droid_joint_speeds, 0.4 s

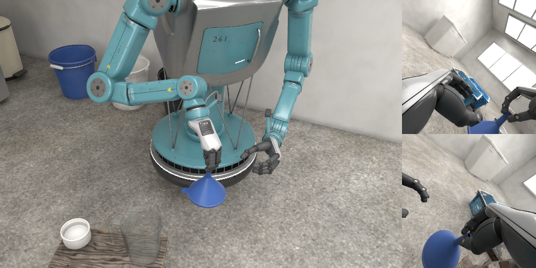R joints 23 35 -35 134 -1 -82 48, 475 -179 518, 0 0 -100, 100 1 0, 5, tips 16 35 124, 22 55 125, 4 55 125. L joints 20 16 -48 80 14 26 83, 470 -43 486, 17 -99 0, -99 -17 0, 43, tips 15 -18 124, 21 -76 125, 4 -76 125. Torso joints 22. Camera 1203 -507 1201, -75 31 -59, 37 93 2

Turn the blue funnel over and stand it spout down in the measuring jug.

[0.24, -0.55, -0.41, -0.25, -0.41, -0.29, 0.03, 1.00, 0.000, 0.000, 0.000, 0.000, 0.000, 0.000, 0.001, -0.003, 0.000, 0.00, 0.00, 0.00, 0.00, 0.00, 0.00, 0.00, 0.55, 0.000, 0.000, 0.000, 0.000, 0.000, 0.000, 0.000, 0.000, 0.000, 0.000]
